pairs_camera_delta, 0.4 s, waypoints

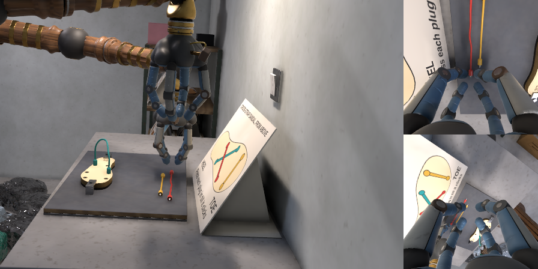R -61 -54 1056, -7 97 23, -97 -11 19, 38, tips 0 -29 179, 29 0 179, 0 28 179, -28 0 179. L -90 70 1374, -7 97 23, -67 12 -73, 28, tips 0 24 179, 23 0 179, 0 -24 179, -24 0 179. Camera 468, 7 -97 -23

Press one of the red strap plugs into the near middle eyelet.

R: position x=+0 y=+0 z=+0 grip=+1 thumb thumb_x=+0 thumb_y=+0 thumb_z=+0 index index_x=+0 index_y=+0 index_z=+0 middle middle_x=+0 middle_y=+0 middle_z=+0 ring ring_x=+0 ring_y=+0 ring_z=+0 | L: position x=-1 y=+10 z=+2 grip=+1 thumb thumb_x=+0 thumb_y=+0 thumb_z=+0 index index_x=+0 index_y=+0 index_z=+0 middle middle_x=+0 middle_y=+0 middle_z=+0 ring ring_x=+0 ring_y=+0 ring_z=+0
